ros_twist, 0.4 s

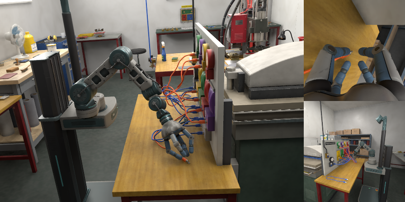R 559 -382 847, 44 -57 -69, -26 -82 51, 38, tips 0 -29 158, 28 0 158, 0 28 158, -28 0 157. Base. Camera 522 -1462 1522, -8 93 -36, 100 6 -7

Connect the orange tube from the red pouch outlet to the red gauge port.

twist: {linear: {x: 0.000, y: -0.002, z: -0.038}, angular: {x: 0.00, y: 0.00, z: 0.00}}
gripper: {position: 0.038}
thumb: {thumb_x: 0.000, thumb_y: 0.000, thumb_z: 0.000}
index: {index_x: 0.000, index_y: 0.000, index_z: 0.000}
middle: {middle_x: 0.000, middle_y: 0.000, middle_z: 0.000}
ring: {ring_x: 0.000, ring_y: 0.000, ring_z: 0.000}
cmd_vel: {linear: {x: 0.000, y: 0.000}, angular: {z: 0.000}}
